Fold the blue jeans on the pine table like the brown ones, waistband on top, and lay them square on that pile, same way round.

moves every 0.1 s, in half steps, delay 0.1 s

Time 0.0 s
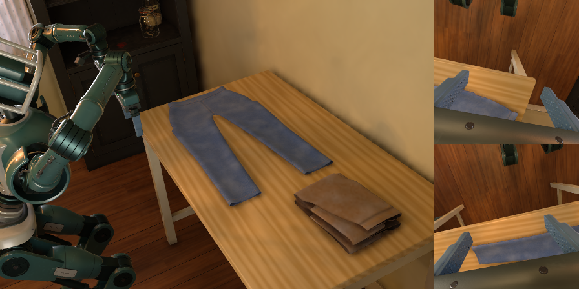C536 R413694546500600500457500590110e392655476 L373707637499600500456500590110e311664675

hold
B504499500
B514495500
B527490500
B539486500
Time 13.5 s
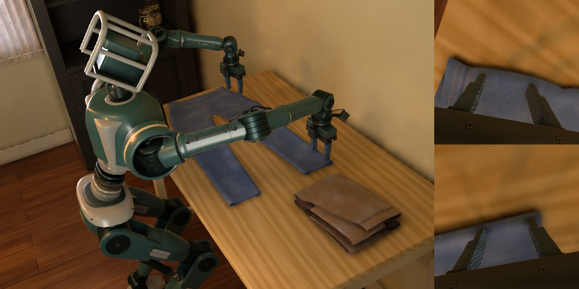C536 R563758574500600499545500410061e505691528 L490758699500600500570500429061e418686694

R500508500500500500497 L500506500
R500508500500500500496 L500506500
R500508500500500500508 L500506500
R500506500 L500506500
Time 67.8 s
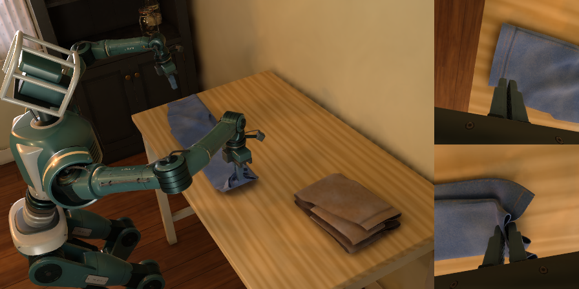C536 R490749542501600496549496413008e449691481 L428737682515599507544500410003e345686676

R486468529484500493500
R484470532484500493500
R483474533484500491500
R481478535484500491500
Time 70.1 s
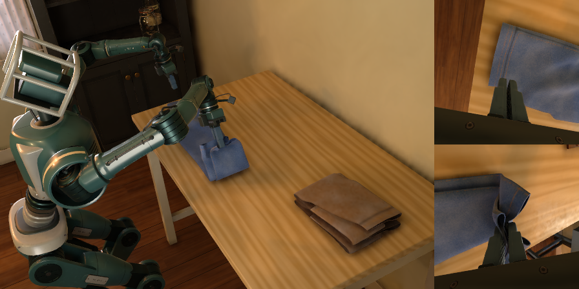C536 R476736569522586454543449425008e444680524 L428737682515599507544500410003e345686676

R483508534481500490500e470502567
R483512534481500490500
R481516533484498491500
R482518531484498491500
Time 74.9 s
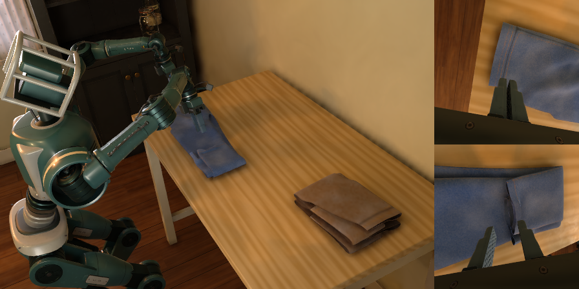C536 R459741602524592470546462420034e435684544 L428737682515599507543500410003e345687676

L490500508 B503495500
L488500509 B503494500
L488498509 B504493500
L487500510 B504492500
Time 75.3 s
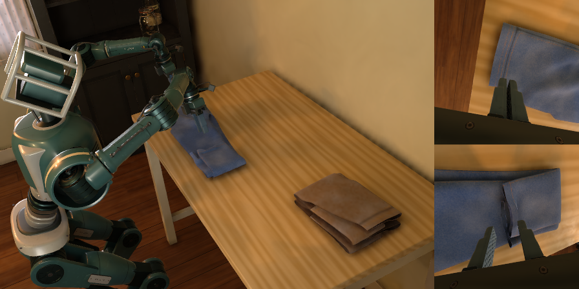C536 R461741600524592470546462420034e437684543 L428737682515599507544500410003e345687674

L485500512 B504492500
L484500513 B505491500
L482500514 B505490500
L480500514 B506489500
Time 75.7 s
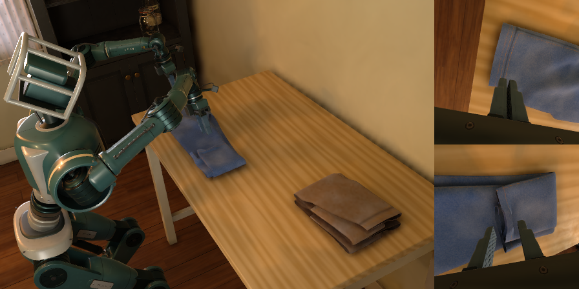C536 R464741598524592470546462420034e440684541 L427737682515599507543500410003e345688673

L478498515 B506489500
L479500517 B506488500
L479502517 B506487500
L477500518 B507487500
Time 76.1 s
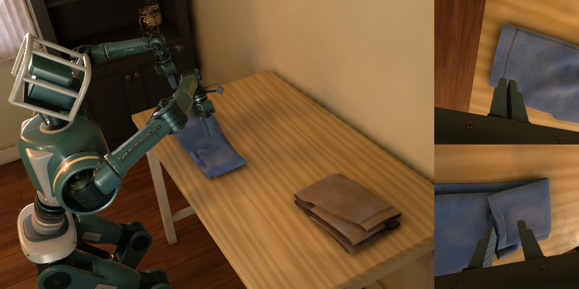C536 R469741594524592470546462420034e446684536 L427737682515599507544500410003e345689670

L475500518 B507487500
L474500521 B508486500
L475500518 B508486500
L475500518 B508485500
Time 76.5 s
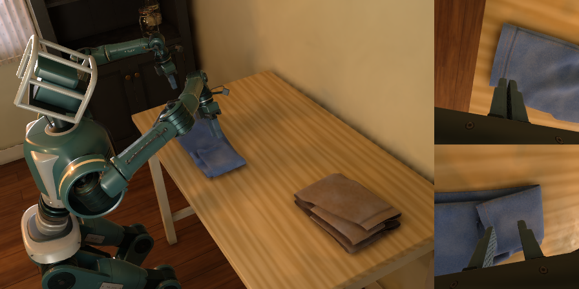C536 R474741591524592470546462420034e450684533 L427737682515599507543500410003e346691667

L472500522 B507485500
L472498522 B507485500
L474500521 B508485500
L474502521 B508485500
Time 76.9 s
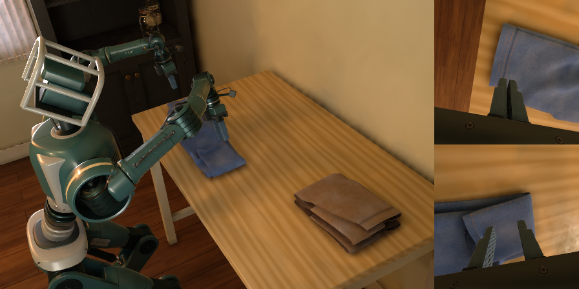C536 R481741586524592470546462420034e457684528 L427737682515599507543500410003e347693662

L473500519 B508485500
L471500520 B508485500
L472500522 B508485500
L474500521 B508485500
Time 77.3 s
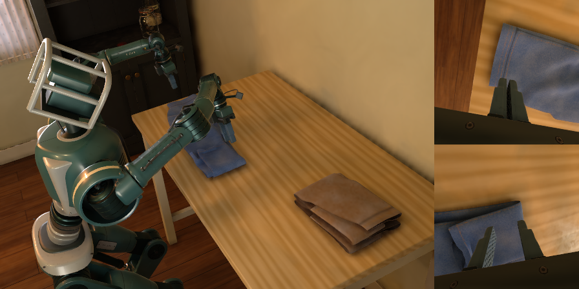C536 R487741581524592470546462420034e463684523 L427737682515599507543500410003e348695658

L475500518 B508486500
L475500518 B507486500
L476500520 B507486500
L475500518 B507487500
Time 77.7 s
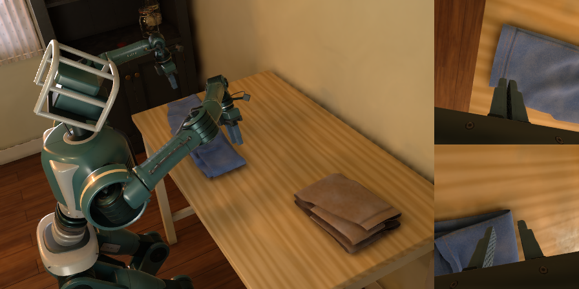C536 R492741577524592470546462420034e469684519 L427737682515599507544500410003e350696654

L477500518 B507487500
L477500518 B507488500
L480498514 B506488500
L481500516 B506489500
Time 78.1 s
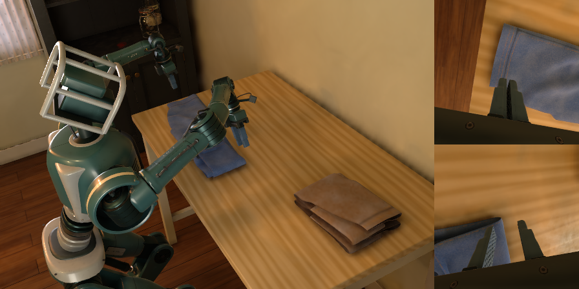C536 R498741573524592470546462420034e474684515 L428737682515599507543500410003e352698650

L480500514 B505489500
L482500514 B505490500
L484500513 B505491500
L485500512 B505492500
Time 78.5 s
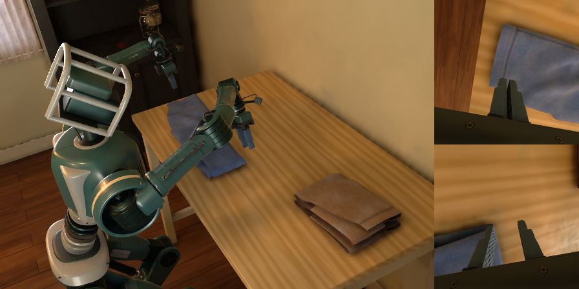C536 R502741570524592470546462420034e477684512 L427737682515599507544500410003e354699646

L488502509 B504493500
L488500509 B503494500
L490500508 B503494500
L491500505 B502495500
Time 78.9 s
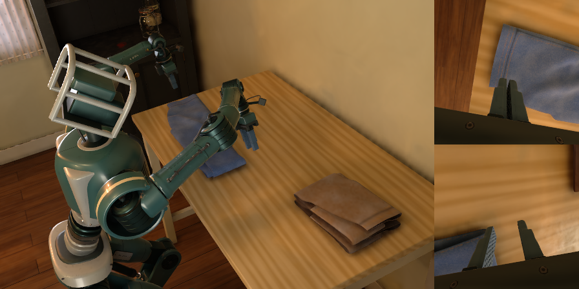C536 R504741568524592470546462420034e480684510 L428737682515599507544500410003e355700644

L493500505 B502496500
L493500505 B502497500
hold
L498500501
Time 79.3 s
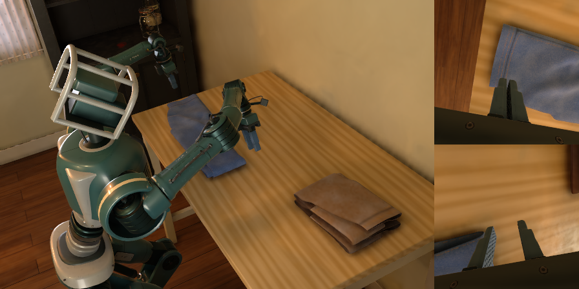C536 R506741567524592470546462420034e481684510 L428737682515599507544500410003e356700643

hold
hold
hold
R501494487506500500503 L503502501500500500506
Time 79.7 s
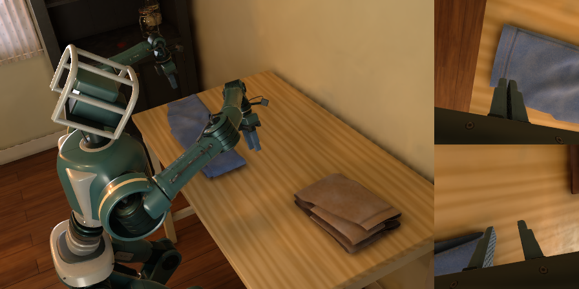C536 R506741567524592470546462420034e481684510 L427737682515599507544500410003e356700643

R503486469513500501508 L503504501498502501510
R504478455518500502500 L504504500
R504474449520498503507 L505506502496500501508
R505472440525498503500 L506508504495498504500
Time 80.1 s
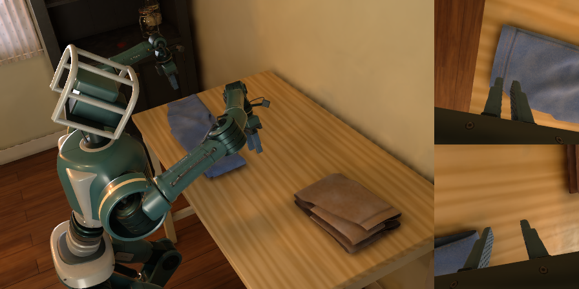C536 R506738560524595480546471416047e488678494 L428738682515599506543499410017e357699643

R508470432529500504506 L508510503495500504508
R509470428530502505500 L508510503495500504500
R506470427530502505507 L508510503494500502508
R506472427529502504500 L508510505494500502500
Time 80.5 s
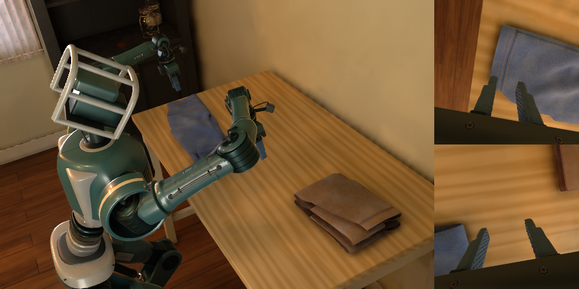C536 R508731545521598501547491412060e493675465 L430740683512599502543496410034e361698644

R506476427529502504506 L508510505495500504508
R508480426530502505500 L508510503495500504500
R507482424528504506507 L508508503495500504508
R507484424528504506500 L508508503495500504500
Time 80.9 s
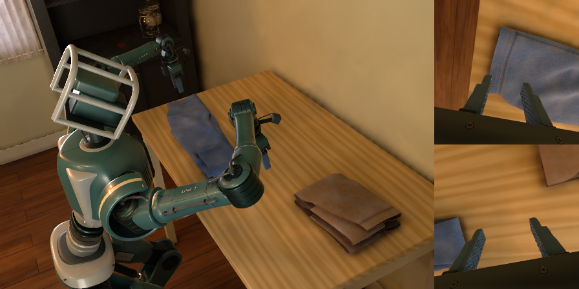C536 R509726529519595524546513412073e491681438 L431742684509600498544494410050e366697645

R507486424528504506507 L508510503495498504507
R506490422529504508500e450546393 L508510503496498501500
R507490424526504507504 L508508503496500501506
R505492431524504506500 L506508504495500504500
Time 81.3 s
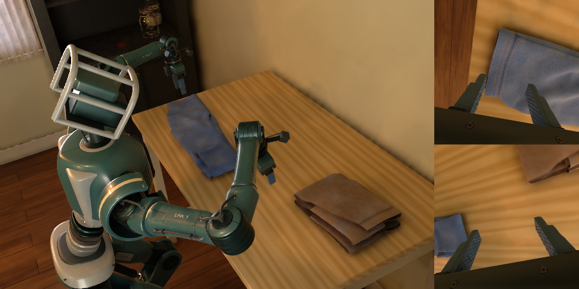C536 R510723512516589544542534416086e480691415 L433744685507600494544492411065e370697645

R505496440522504507504 L506508504495500504504
R505496451517504506500 L506506504
R504496462514504503500 L505504502498500501500
R502498478507502502500
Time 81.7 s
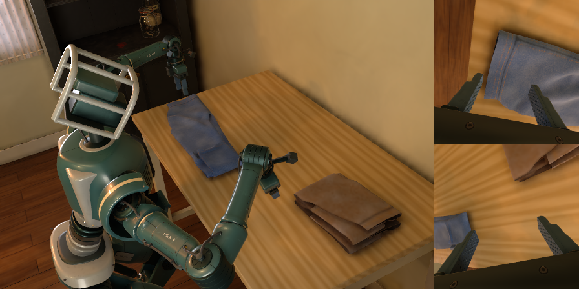C536 R511722500514582555538547420090e472698405 L434745685505600491544490411070e373697645

L500502500
hold
hold
L500510500500502500500
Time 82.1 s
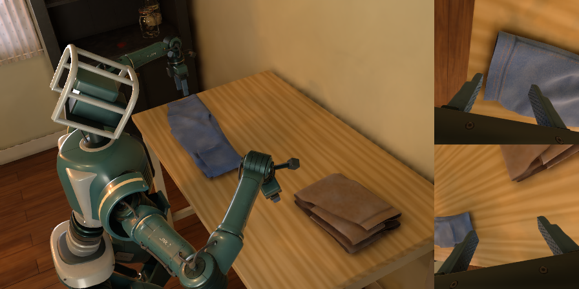C536 R511722498514580558537550422090e469700403 L435746686505599491545490411070e373697645

L498522501
L498532501
L497538499501500502500
L497538499503500501500
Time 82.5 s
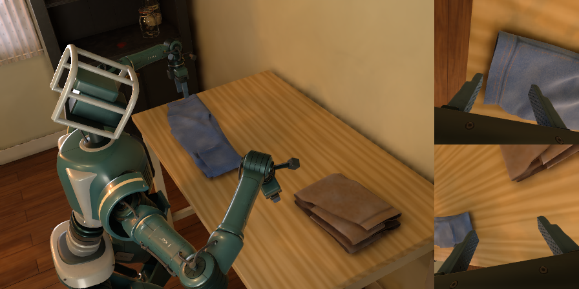C536 R511722498514580558537550422090e469700403 L434751686504599491544490411070e373699645

L497538499
L498534501
L498528501
hold
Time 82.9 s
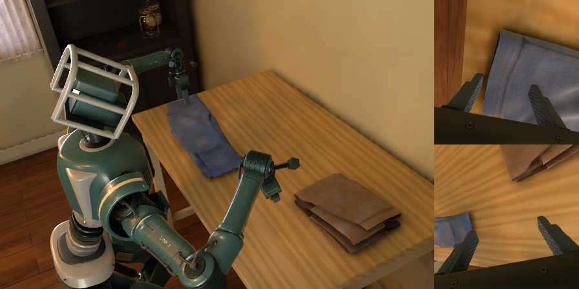C536 R512722498514580558537550422090e469700403 L434759686504600492544491410070e372701645

L500504500
hold
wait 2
L499502498
L499506498
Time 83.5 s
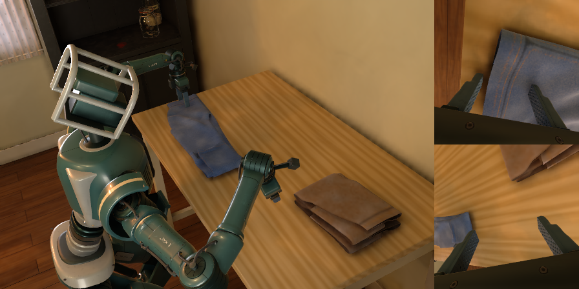C536 R512722498514580558537550422090e469700403 L434760685504600492544491410070e372701645

L500508500
L500506500
L500506500
L500506500
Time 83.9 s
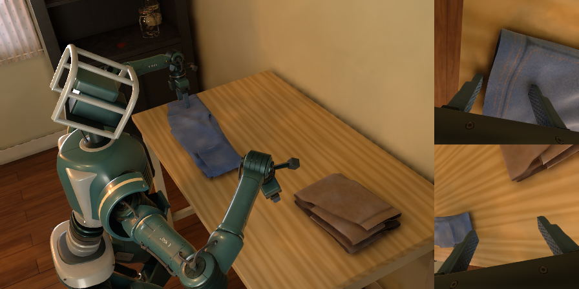C536 R512722498514580558537550422090e469700403 L434762685504600492544491410070e372701645

L502506499
L502508499
L500508500500500500500
hold
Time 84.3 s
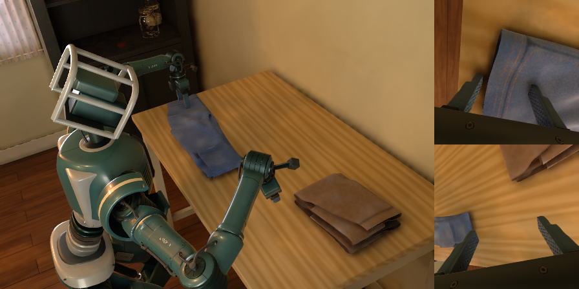C536 R511722497514580558537550422090e469700403 L434762685504600492544491411070e372702645

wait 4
L502506499
L501506497498500501494
L502506495
L503506492499500498488
L505506492
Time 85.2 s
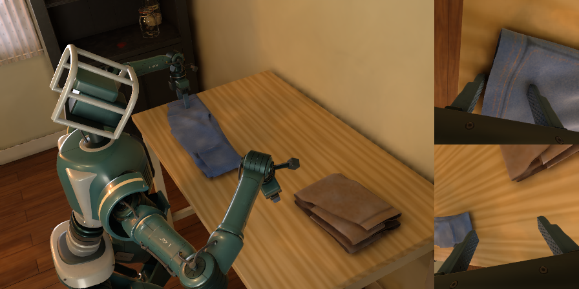C536 R511722498514580558537550422090e469700403 L434762685503600493544492411060e372702646

L504504494497500499491
L503506492
L502506495500500500494
L503506492
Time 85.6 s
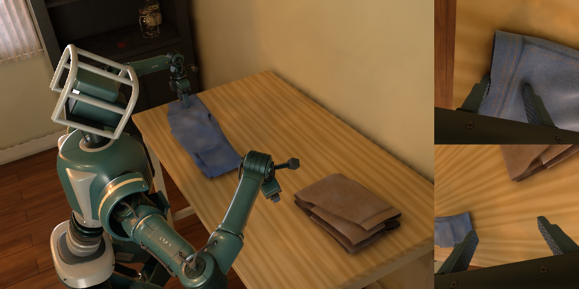C536 R511722498514580558537550422090e469700403 L435762684504600492544491411045e372702645

L504506494500500500493
L504506494
L500506496500500500493
L502506495
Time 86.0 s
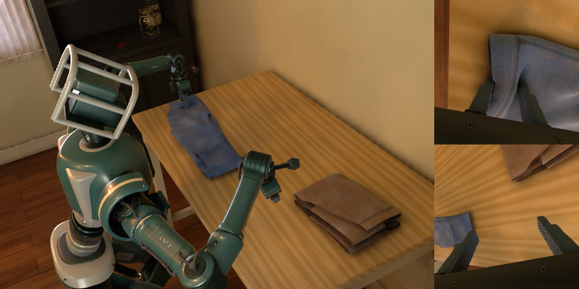C536 R511722498514580558537550422090e469700403 L435762682504600492544491410033e371702645

L501506497501500502493
L502506495
L502508495501498502493
L502508495
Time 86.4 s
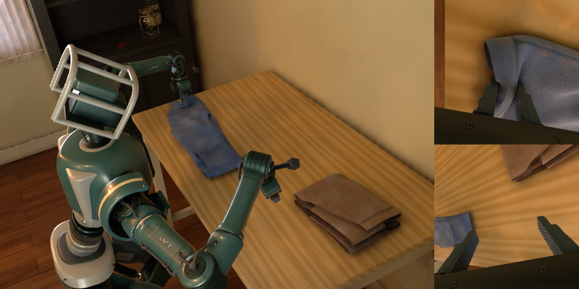C536 R511722498514580558537550422090e469700403 L436762681504600492544491410021e371702645

L501508497500500500493
L502506495
L502506495500500500493
L502506495
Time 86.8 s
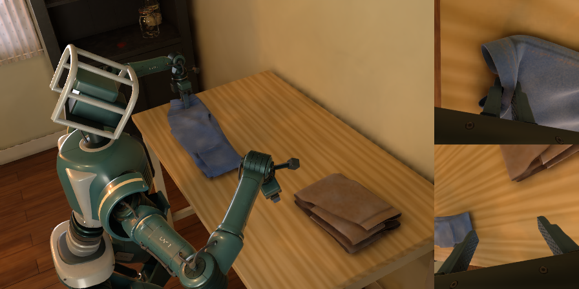C536 R511722498514580558537550422090e469700403 L436762680504600492544491411013e371702645

L502506495501500502494
L504506494501500502494
L504506494500500500494
hold
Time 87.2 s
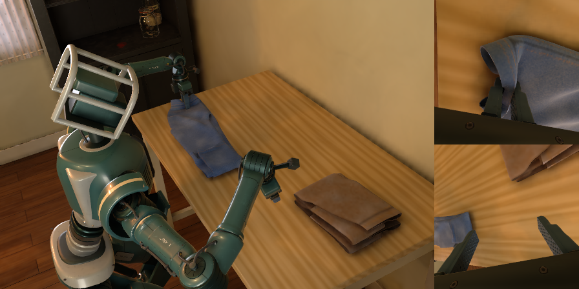C536 R511722498514580558537550422090e469700403 L437762679504600492544491411013e371701645

hold
hold
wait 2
L501492497501500502500
L502484493503500503500
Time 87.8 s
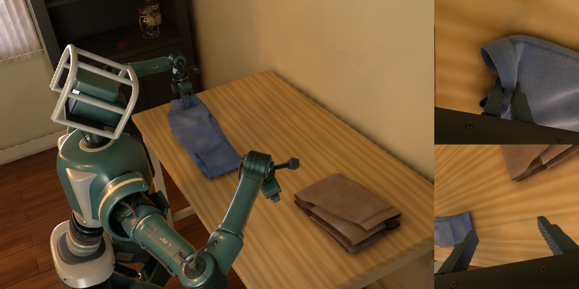C536 R511722498514580558537550422090e469700403 L437761679504600492544491411012e371701645

L505474490505500502500
L504466488503500503500
L506460487505500502500
L508456486506500504500
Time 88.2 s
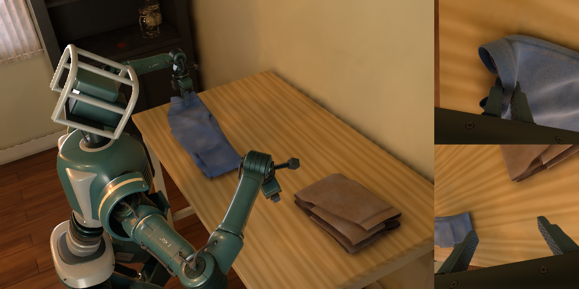C536 R512722498514580558537550422090e469700403 L438754676502600496544496410012e370699645

L509450484506500504500
L509446479506500504500
L510446477508500503500
L510446477508500503500
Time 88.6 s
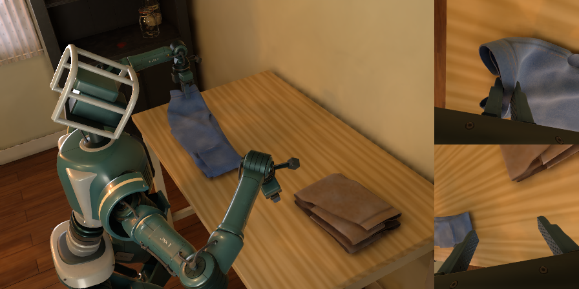C536 R511722498514580558537550422090e469700403 L440743672499600501545501410012e372696645

L511448474508500505500
L514448471508500505500
L516452468510500505500
L517454466510500505500
